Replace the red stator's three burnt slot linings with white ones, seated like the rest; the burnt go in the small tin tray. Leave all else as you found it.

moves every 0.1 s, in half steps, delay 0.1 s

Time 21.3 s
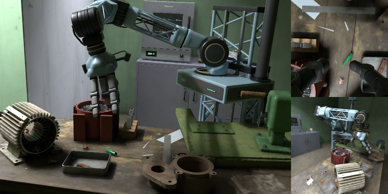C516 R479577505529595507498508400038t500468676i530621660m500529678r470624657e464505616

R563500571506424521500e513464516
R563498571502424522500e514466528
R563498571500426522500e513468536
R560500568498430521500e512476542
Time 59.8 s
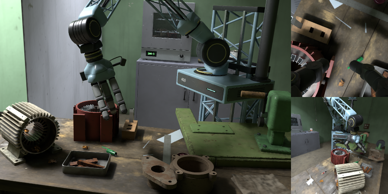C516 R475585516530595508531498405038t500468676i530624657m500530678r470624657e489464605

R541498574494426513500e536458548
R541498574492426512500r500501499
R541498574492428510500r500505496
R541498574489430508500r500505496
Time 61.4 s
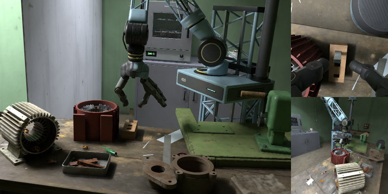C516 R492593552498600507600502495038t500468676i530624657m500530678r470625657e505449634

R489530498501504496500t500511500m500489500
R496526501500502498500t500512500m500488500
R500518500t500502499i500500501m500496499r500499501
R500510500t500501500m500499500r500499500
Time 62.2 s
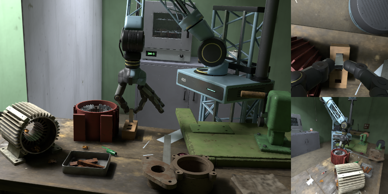C516 R491599551501600507600500493013t500480676i530622659m500517678r470622659e499454632

R500452500500502500500i500492506r500492506
R498422498500508500500i500492506r500492506
R492398502500524500500i500492506r500492505e565454528
R486390501500542500500i500492505r500492505e574450524
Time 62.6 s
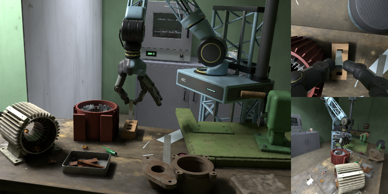C516 R490587551501600507599500488011t500481675i530613666m500515677r470613666e506449635

R480398502500562500500i500492505r500492505
R478414502500574498500i500493504r500492505
R476442503500580498500i500493504r500492504
R474472503500580500500i500494503r500492504
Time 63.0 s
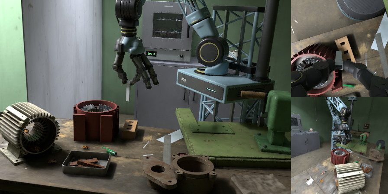C516 R487568552504600505584500446011t500481675i530605672m500515677r470604672e522438638

R476492503502580500500i500495503r500493504
R476498501500580500500i500496502
R476500503500580500500e514492479
R476500505500578500500e513492481
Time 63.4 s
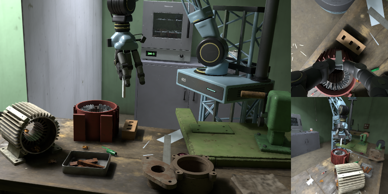C516 R482566552506600503541500409011t500481675i530599675m500515677r470596676e529434632

R476500505500578500500e515492481
R478500502500580500500i500498500r500499500e515490481
R480500502500580500500e515492481
R478500502500580500500i500498501
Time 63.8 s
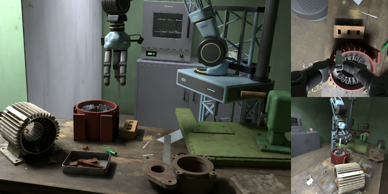C516 R477566552507600499484500401011t500481675i530596676m500515677r470595676e531433628

R478500502500580500500
R478500502500578500500
R478500502500578502500
R478500504500580502500
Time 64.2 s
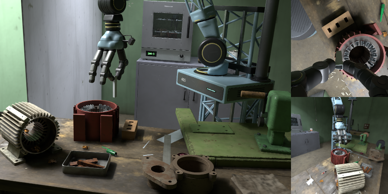C516 R473566552506600496438500421011t500481675i530595676m500515677r470595676e534431624

R478500502500580500500
R478500502500578500500e506498487
R478500502500578500500e506498487
R480498502500580502500e507496484
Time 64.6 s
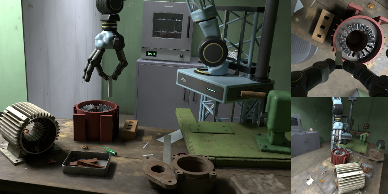C516 R468566553502600494403501474011t500481675i530595677m500515677r470595676e536430620

R480498500500580502500e509496482
R478500500500578502500
R478502502500578500500
R478500502500580500500
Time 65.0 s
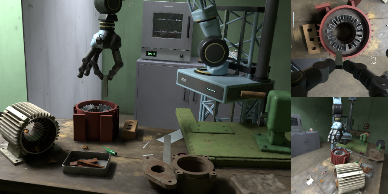C516 R463566553498600494405500531011t500481675i530595677m500515677r470595676e537430617

R478500502500580500500
R478500500500580502500
R478502500500580502500
R480502500500578500500
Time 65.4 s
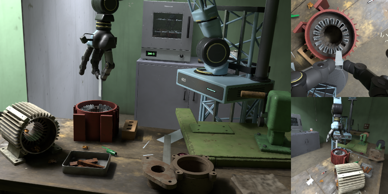C516 R459566553496600495432501574011t500481675i530595677m500515677r470595676e537430612

R482518501500566500500e482508483
R486538501500552502500e473512485
R490542502500532502500
R496532501500516500500
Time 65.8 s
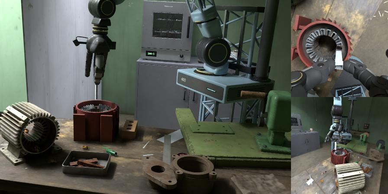C516 R455570553494600498474500597011t500481675i530595677m500515677r470595676e534432608

R500516500
R500506500
hold
hold
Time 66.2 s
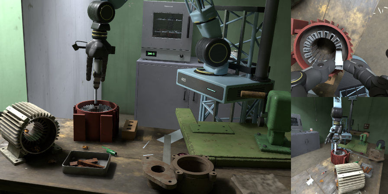C516 R454574553494600498482500598011t500481675i530595677m500515677r470595676e531433607

R500506502
R503512504
R502514502
R500514500
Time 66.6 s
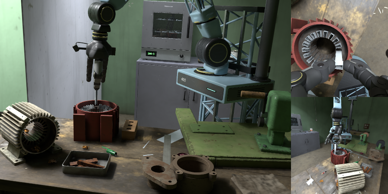C516 R455576554494600498481500598011t500481675i530595677m500515677r470595676e531433607

R500512500
R500512500
R500510500
R500508500
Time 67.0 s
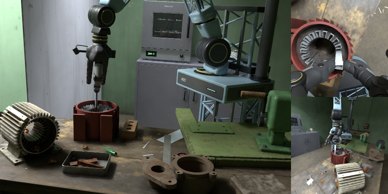C516 R455579554494600498481500598011t500481675i530595677m500515677r470595676e529434606

R500508500
R500508500
hold
hold
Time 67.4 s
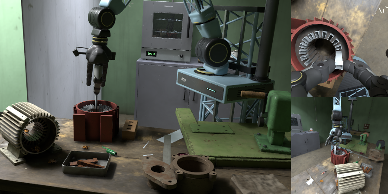C516 R455580554494600498481500598011t500481675i530595677m500515677r470595676e528434605

hold
R500504500502502500500
R498512498506502497500
R499526494516502497500
R498538492529500501500
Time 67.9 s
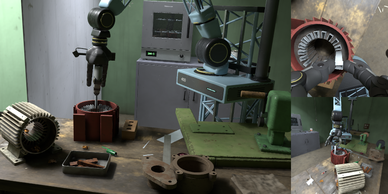C516 R455581554495600500482499598011t500481675i530595677m500515677r470595676e527435604

R500542490539500503500e464534430
R500538492544500504500e462542422
R499526496533502504500e474532438
R499510496517500503500
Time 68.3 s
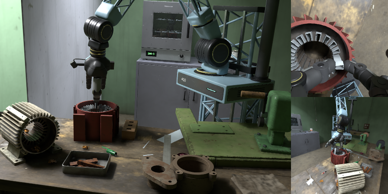C516 R454588552494598520483479596011t500481675i530595677m500516677r470595676e520442591

hold
hold
R502510498516502501500m500489496
R501520496531502502500t500502499m500495498
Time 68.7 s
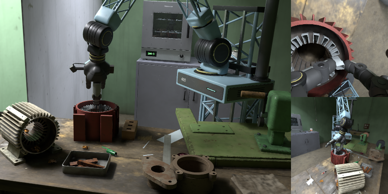C516 R454590552493595531483469593011t500482674i530595677m500516678r470595676e519444587

R501522494527500501500t500499500m500500499
R500514498m500500499
R501504504t500498500
R502500498m500499499
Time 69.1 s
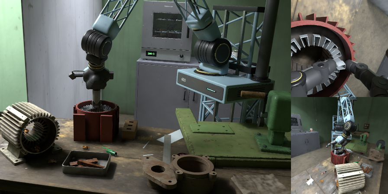C516 R454594552492589544484455588014t500482674i530595677m500519679r470595676e516449578

R502492498t500497500m500500499
R502476500t500493501i500505497m500505499r500505498
R503444504496500501500t500486502i500517491m500510499r500517491
R509414506492500500500t500483502i500523486m500513500r500520489
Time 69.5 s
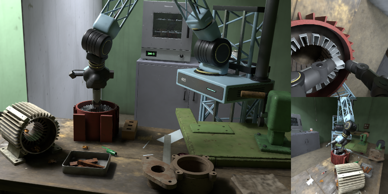C516 R455592552492589544484455588018t500479674i530596676m500520678r470595676e517448578

R522404518481500498500t500488501i500521486r500519488
R533412524470500494500t500495500i500514489r500515489
R534428526468502494500t500499500m500502500r500510492
R528450521475502495500i500505496r500507494
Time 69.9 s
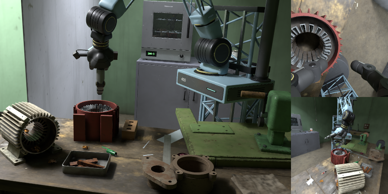C516 R459574554494594533483467593045t500464676i530619662m500532678r470618663e530437591

R519474513485500495500
R507490505493500497500
R500498502i500500499
R500500500
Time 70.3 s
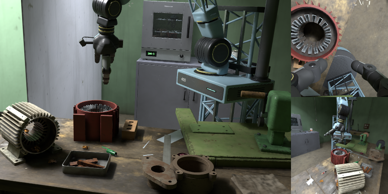C516 R463567557496598521483479596045t500465676i530624657m500533678r470624657e538431600

Ri500501499
hold
hold
hold
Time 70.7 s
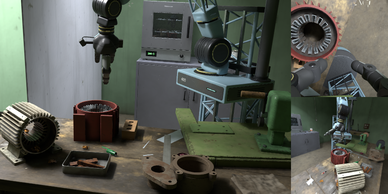C516 R463567557496598521483479596045t500465676i530625656m500533678r470624657e538431600

hold
hold
hold
hold
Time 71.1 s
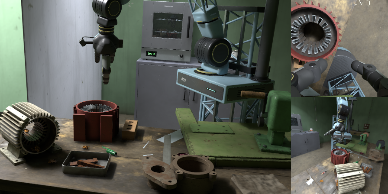C516 R463567557496598521483479596045t500465676i530625657m500533678r470624657e538431600

hold
hold
hold
hold
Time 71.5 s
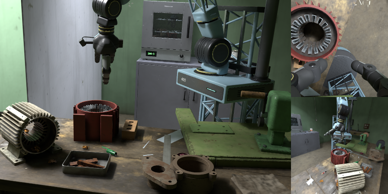C516 R463567557496598521483479596045t500465676i530625657m500533678r470624657e538431600

done
